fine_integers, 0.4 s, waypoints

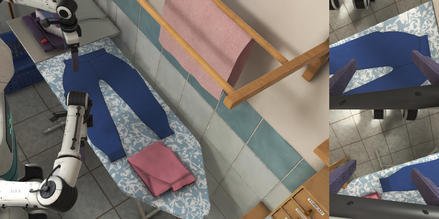R 382 -82 183, -1 1 -100, 11 99 0, 128. L 403 320 219, -1 0 -100, -11 99 0, 128. Base. Camera 335 -777 1361, 27 53 -80, 95 -27 14
38237,-8238,18325,-1746,-31286,-73,12800,40253,31993,21939,1771,-31283,13,12800,0,0,0

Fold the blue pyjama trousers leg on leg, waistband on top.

47898,-16961,10200,-3887,-31161,17,12800,47953,29104,10218,3952,-31181,-44,12800,-3,0,0
